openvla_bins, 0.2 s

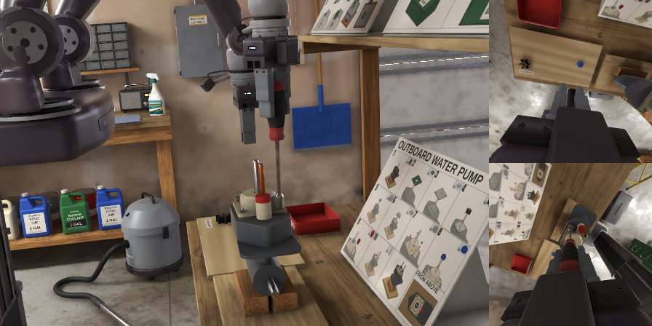R 52 -95 999, 6 97 23, -68 21 -70, 31. L 10 -59 1327, 7 97 23, 14 22 -97, 19. Base. Camera 533, -7 -97 -23

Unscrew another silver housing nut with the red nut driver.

128 128 128 122 41 110 1 128 128 128 128 128 128 52 128 128 128
